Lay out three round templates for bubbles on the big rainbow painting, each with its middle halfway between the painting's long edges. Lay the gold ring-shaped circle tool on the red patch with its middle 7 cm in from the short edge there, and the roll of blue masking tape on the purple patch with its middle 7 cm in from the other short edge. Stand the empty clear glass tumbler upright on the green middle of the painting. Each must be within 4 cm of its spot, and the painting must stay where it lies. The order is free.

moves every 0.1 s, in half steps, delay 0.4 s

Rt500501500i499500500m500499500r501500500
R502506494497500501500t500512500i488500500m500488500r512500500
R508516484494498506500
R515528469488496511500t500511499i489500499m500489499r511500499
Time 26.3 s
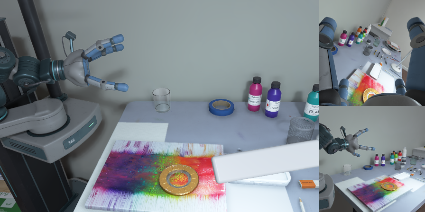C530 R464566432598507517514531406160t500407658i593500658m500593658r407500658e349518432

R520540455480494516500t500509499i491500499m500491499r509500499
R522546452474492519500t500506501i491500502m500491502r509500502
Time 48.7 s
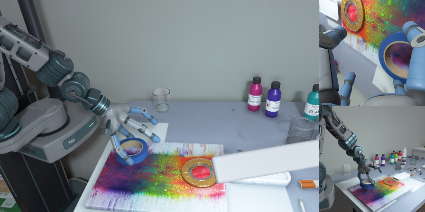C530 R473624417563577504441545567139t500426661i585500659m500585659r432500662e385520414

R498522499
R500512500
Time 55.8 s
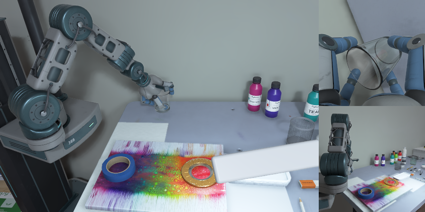C530 R490639511537578550410544498084t500450658i553500658m500553658r450500658e432534443

R501486498
R501474498m500482496
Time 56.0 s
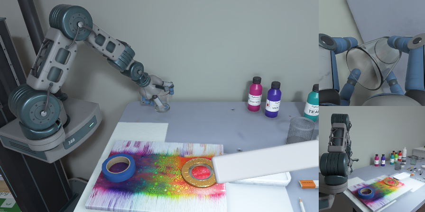C530 R490639511537578550410544498081t500451657i552500658m500552658r452500657e432534443

R501466496
R499456487
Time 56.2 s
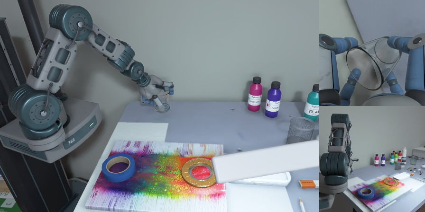C530 R490639511537578550410544498080t500452657i552500658m500551658r452500657e432534443

R499452480
R499460480
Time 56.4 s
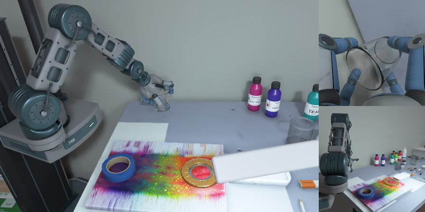C530 R490637511537578550410544498080t500452657i552500658m500551658r452500657e432534443

R498474484
R501488491
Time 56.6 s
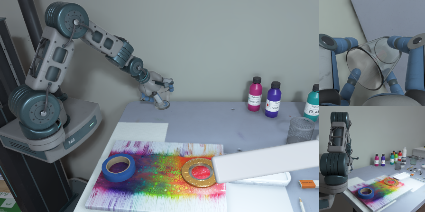C530 R490633510537578550410544498080t500452657i552500658m500551658r452500657e430532441

hold
hold
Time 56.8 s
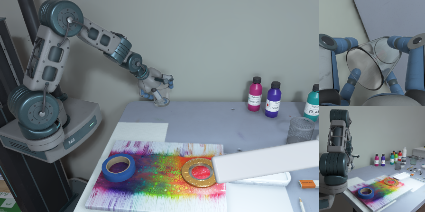C530 R490628508538578550411545498080t500452657i552500658m500551658r452500657e428530438

hold
hold
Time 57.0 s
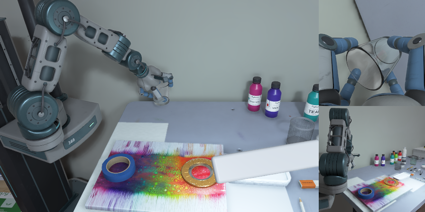C530 R489626507537578550410545498080t500452657i552500658m500551658r452500657e426528436

R497498486i482501496m501482496r514501497
R496498469502504501500i482501496m501482496r514501497
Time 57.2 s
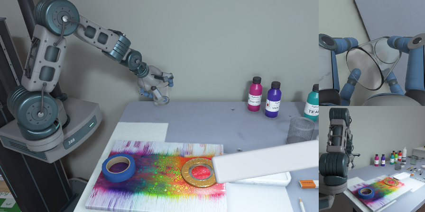C530 R490626506537578550410544498080t500452657i552500658m500551658r452500657e426528436

R497496443502510501500i482501496m501482496r514501497
R495494423500514500500i483501496m502482496r514501497
R496494407500518500500i483501496m502482496r514501497
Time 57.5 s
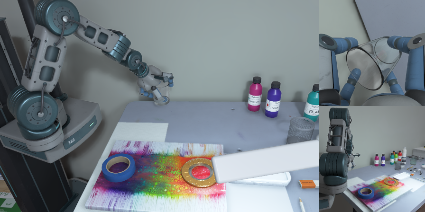C530 R490626506537578550410545498080t500452657i552500658m500551658r452500657e426528436

R495494399500522500500i483501496m502482496r514501497
R494496393500526500500i483501496m502482496r514501497
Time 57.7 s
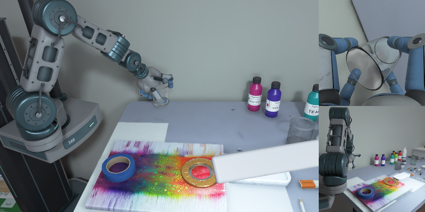C530 R489626502538578550410544500080t500452657i552500658m500551658r452500657e425528434

R494494393500530500500i483501496m502482496r514501497
R494494393499532502500i483502496m502482496r514502497e450492467
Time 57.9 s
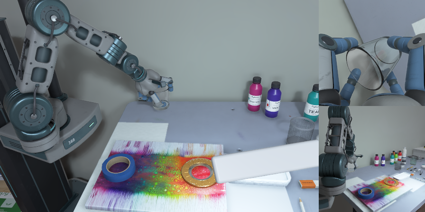C530 R489625493541578548411544505080t500452657i552500657m500551658r452500657e422526430

R495494394499532502500i483502497m502482496r514502497e449494472
R495496394499532502500i483502497m502482496r514502497
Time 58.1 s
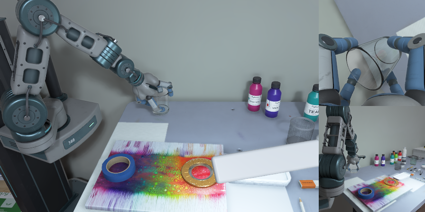C530 R489625482545577544411544512080t500452657i552500657m500551658r452500657e418524426

R495496394500532500500i483502497m502482496r514502497
R495494394500532500500i482502496m502482496r514502497
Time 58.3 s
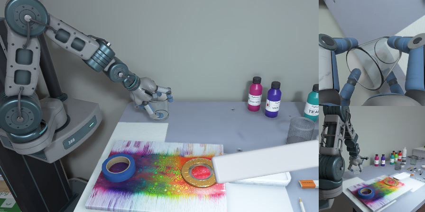C530 R488625471550577539413544522080t500452657i552500657m500551658r452500657e413523422

R494494393498532499500i482502496m502482496r514502497
R494496396497530501500i482502496m502482496r514502497
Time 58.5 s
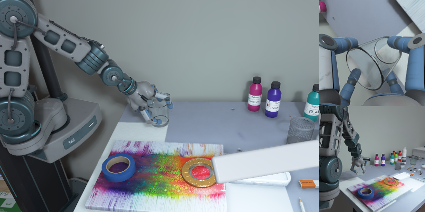C530 R488624459553578533416544532080t500452657i552500657m500551658r452500657e408522418

R495500394499530502500i482502496m502482496r514502497
R495506394500528500500i482502496m502482496r514502497
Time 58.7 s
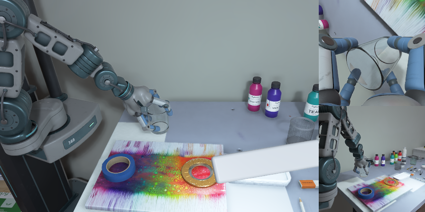C530 R487624448557578527420544542080t500452657i552500657m500551658r452500657e403522416

R494512396500524500500i482502496m502482496r514502497
R496522407500520500500i482502496m502482496r514502497
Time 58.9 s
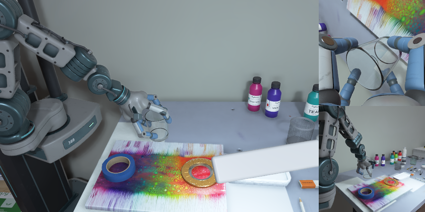C530 R487623437560578520426544551080t500452657i552500657m500551658r452500657e400521414

R497530424500514500500i482502496m502482496r514502497
R497536453500508500500i482502497m503482496r514502498
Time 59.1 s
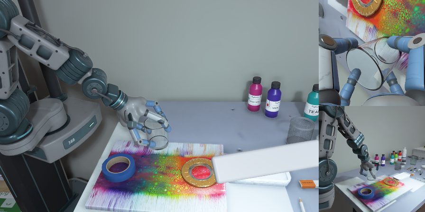C530 R486624425561578513432544558080t500452657i552500657m500551658r452500657e397521412

R498534477498504499500i482502497m503482496r514502498e522516493
R499528494i482502497m503482496r514502498
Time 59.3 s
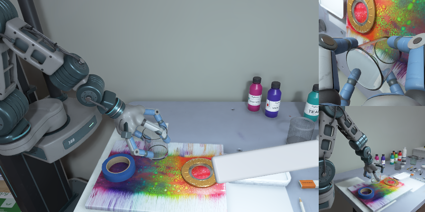C530 R486625415562578508436544564080t500452657i552500657m500551658r452500657e397521410

R498518499i482502496m503482496r514502497
R500510500i482502496m503482496r514502497
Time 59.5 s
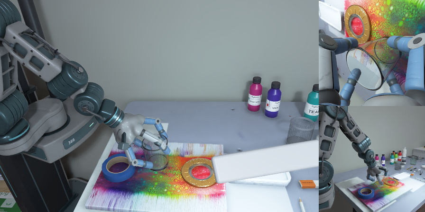C530 R486629407562578506439544567080t500452657i552500657m500551658r452500657e399522408

Ri482502496m503482496r513502497
R499502502i483502497m503483496r514502497
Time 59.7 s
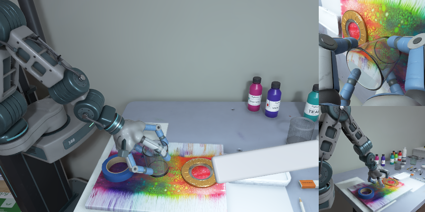C530 R486633406563578505440544567080t500452657i552500657m500551658r452500657e402524406

Ri483502497m503483496r514502497
Rt500508498i483502497m503483496r514502497
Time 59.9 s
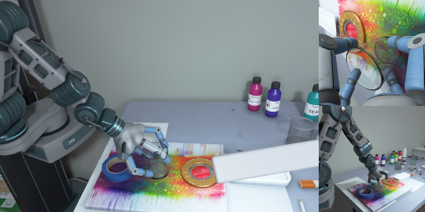C530 R486634406563578505440544567080t500452657i552500657m500551658r452500657e403525406

Rt500504500i492501499m501491499r507501499
Rt500501500i500500499m500500501r499500500
Rt500498500i502500500m500502500r498500500
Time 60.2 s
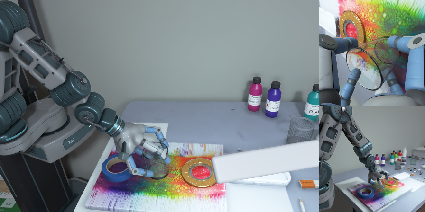C530 R486634406563578505440544567080t500452657i552500657m500551657r452500657e403525406

Rt500496500i504500500m500504500r496500500
Rt500489500i510500501m500510500r489500500
Rt500475500i524500500m500524499r474500499
Rt500476500i521500500r476500500
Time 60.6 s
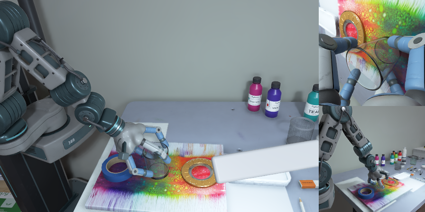C530 R486634406563578505440544567083t500451657i553500657m500553658r451500658e403525406

Rt500486500i513500500m500514500
Rm500505500r494500500
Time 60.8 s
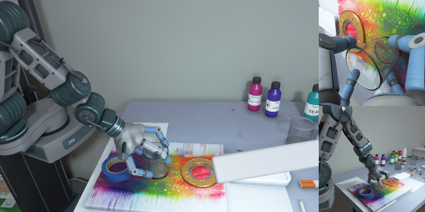C530 R485635406563578505440544567087t500448657i555500657m500554658r448500658e404525406

Ri501500500
R500494500
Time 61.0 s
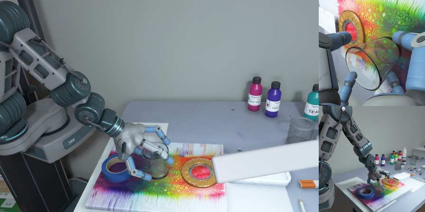C530 R485635406563578505440544567117t500432658i568500658m500568658r434500658e404525406

R496480499
R491458499
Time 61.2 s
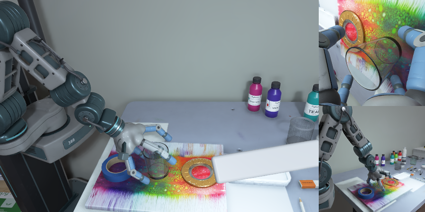C530 R485635406563578505440544567134t500423658i576500658m500577658r424500658e404525406

R487436498
R484416499
R479402499
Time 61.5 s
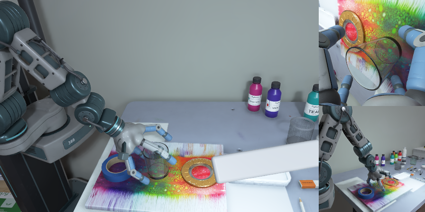C530 R485634406563578505440544567134t500423658i576500658m500577658r424500658e403525406

R479398499
R479402499
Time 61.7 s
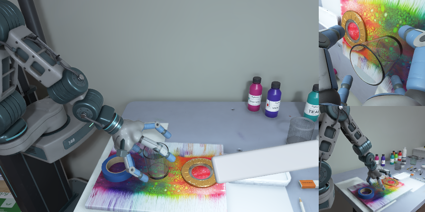C530 R485630406563578505440544567134t500423658i576500658m500577658r424500658e399523407

R485420497
R489444498
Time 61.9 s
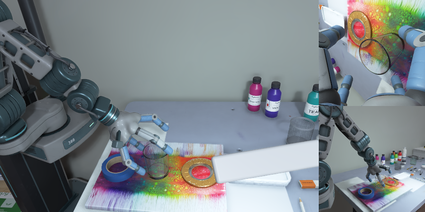C530 R483622406563578505440544567134t500424658i576500658m500577658r424500658e391520408

R496468499
hold
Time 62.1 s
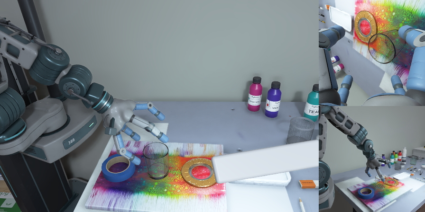C530 R481611405563577505440545567134t500423658i576500658m500577658r424500658e381519410

R500496500
hold
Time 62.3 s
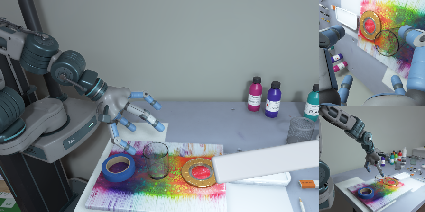C530 R479602405563577504440545567134t500423658i576500658m500577658r424500658e374518411

R500500500
hold
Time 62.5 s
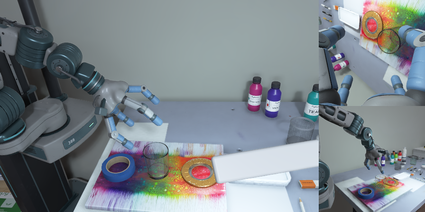C530 R478598405563578505440544567134t500423658i576500658m500577658r424500658e372518411

hold
hold
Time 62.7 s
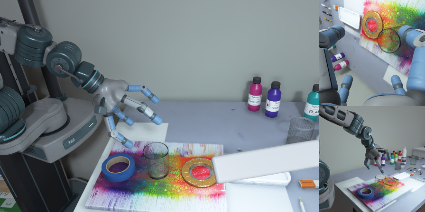C530 R478598405563578505440544567134t500423658i576500658m500577658r424500658e372518411

hold
hold
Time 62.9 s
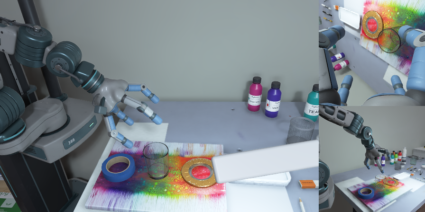C530 R478598405563578505440544567134t500423658i576500658m500577658r424500658e372518411

hold
hold
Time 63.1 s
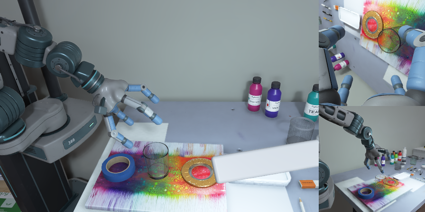C530 R478598405563578505440544567134t500423658i576500658m500577658r424500658e372518411

hold
hold
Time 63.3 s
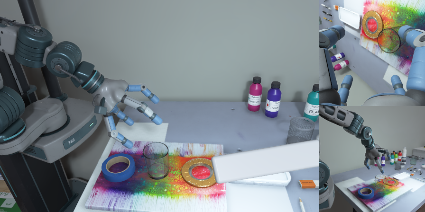C530 R478598405563578505440544567134t500423658i576500658m500577658r424500658e372518411

done
